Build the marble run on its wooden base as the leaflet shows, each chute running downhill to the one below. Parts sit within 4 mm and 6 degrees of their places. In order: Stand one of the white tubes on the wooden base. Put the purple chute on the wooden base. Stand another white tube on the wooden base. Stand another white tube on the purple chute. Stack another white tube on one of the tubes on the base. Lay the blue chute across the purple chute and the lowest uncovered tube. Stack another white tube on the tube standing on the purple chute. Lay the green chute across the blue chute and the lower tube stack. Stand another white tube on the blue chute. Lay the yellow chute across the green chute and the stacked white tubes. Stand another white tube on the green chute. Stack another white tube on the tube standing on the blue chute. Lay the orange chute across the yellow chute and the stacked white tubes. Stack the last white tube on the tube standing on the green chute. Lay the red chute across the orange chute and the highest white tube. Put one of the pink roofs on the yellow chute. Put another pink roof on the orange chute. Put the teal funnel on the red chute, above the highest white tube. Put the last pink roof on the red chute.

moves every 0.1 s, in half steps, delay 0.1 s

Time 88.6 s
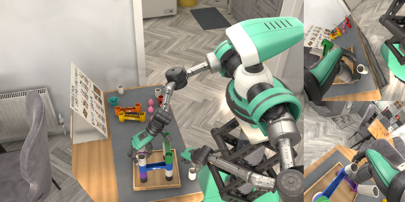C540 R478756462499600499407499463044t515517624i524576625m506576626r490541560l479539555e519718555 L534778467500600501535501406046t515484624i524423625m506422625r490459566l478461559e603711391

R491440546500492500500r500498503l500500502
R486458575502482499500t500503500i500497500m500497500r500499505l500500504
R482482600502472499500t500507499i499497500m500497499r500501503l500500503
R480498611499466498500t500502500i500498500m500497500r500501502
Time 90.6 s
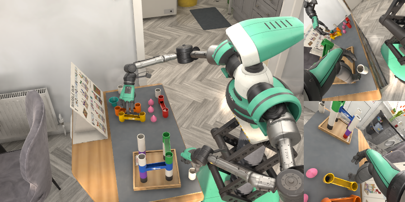C540 R460772559501600499492499400038t515520624i524573626m506574625r490540566l479539559e535723616 L534778467500600501535501407046t515484624i524423625m506422625r490459566l478461559e603711391

R493532539
R498524518
R499514504
hold
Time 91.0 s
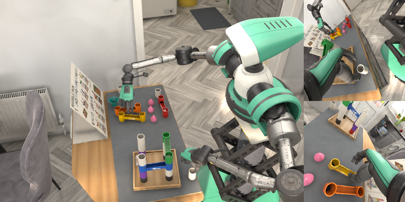C540 R458779566501600499497499400038t515520624i524573626m506574625r490540566l479539559e534724615 L534778467500600501535501407046t515484624i524423625m506422625r490459566l478461559e603711391

hold
hold
R502514499
R502528499
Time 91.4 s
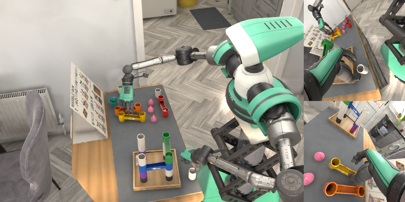C540 R458780566501600499497499400038t515520624i524573626m506574625r490540566l479539559e534724615 L534778467500600501535501407046t515484624i524423625m506422625r490459566l478461559e603711391

R503546497502500499500
R501552497
R501552497
R501544502t500502501i500496500m500497500
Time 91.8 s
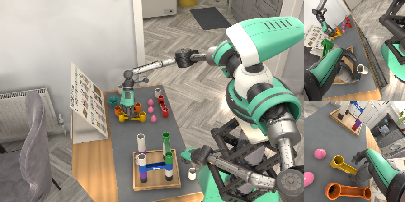C540 R459790566501600500497500400038t515520624i524573626m506574625r490540566l479539559e534728612 L534778467500600501535501407046t515484624i524423625m506422625r490459566l478461559e603711391

R500530500t500504501i500494500m500495500
R501518502t500504500i500493499
R500508500t500505500i500493500m500495500
Rt500505500i500494500m500495500
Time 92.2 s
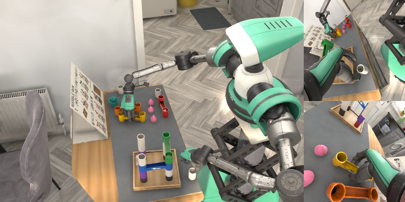C540 R459795566501600500497500400028t515525624i524566625m506569625r490540566l479539559e534730611 L534778467500600501535501406046t515484624i524423625m506422625r490459566l478461559e603711391

Ri500495500m500495500
Rt499500500i500499500m500495500
Rm500495500
Rt500503499i499497499m500499500
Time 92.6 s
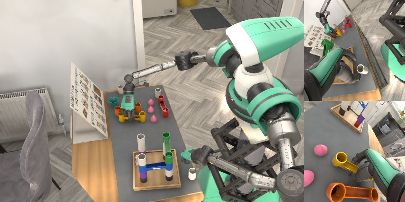C540 R459795566501600500497500400024t515525625i524564626m506563626r490540566l479539559e534730611 L534778467500600501535501407046t515484624i524423625m506422625r490459566l478461559e603711391

Rt501514497i499493498m500497498r500500499l500500499
Rt502524493i498489496m500493496r500500497l500500497
Rt503529490i498486495m499489494l501500497
Rt503527491m499488495r500500497
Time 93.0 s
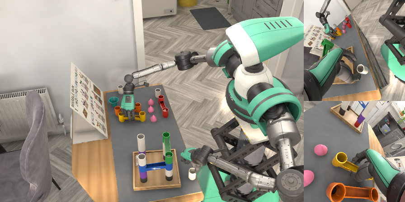C540 R459795566501600500497500400020t515528624i524563625m506564625r490540563l479539557e534730611 L534778467500600501535501407046t515484624i524423625m506422625r490459566l478461559e603711391

R500498500r500500497l501501498
R502486499l500500498
R502472495r500500497l500500498
R511450477r500500497l500500498
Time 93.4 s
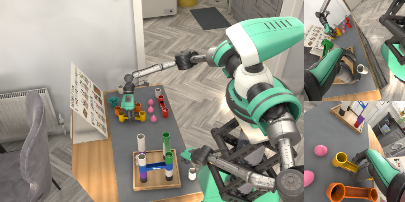C540 R459792566501600500497500400020t515528624i524562625m506563625r490540560l479540555e534729612 L534778467500600501535501406046t515484624i524423625m506422625r490459566l478461559e603711391

R520436455500498500500
R530426434r500501498l500501498e503476520
R534424422500496500500e498476513
R537424414498496501500e496482506
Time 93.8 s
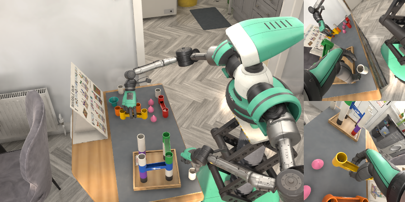C540 R464778554501600500499500400020t515528624i524562625m506563625r491541558l479541552e535725615 L534778467500600501535501406046t515484624i524423625m506422625r490459566l478461559e603712391

R537428413498496501500r499501499l500501499e490486495
R537430413499496498500e485486488
R539430412499496498500
R539432412500496500500t504526491r500501499
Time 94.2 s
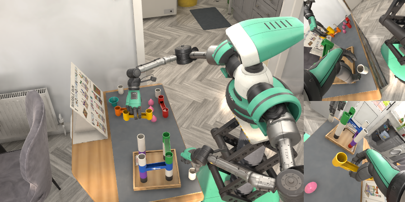C540 R472764536501600500502500400020t515528624i524562625m506563625r490541557l478542551e532722613 L534778467500600501535501406046t515484624i524423625m506422625r490459566l478461559e603712391

R540432409498496501500
R540432409497496499500
R539434407499496498500
R539436407500496500500e465478451
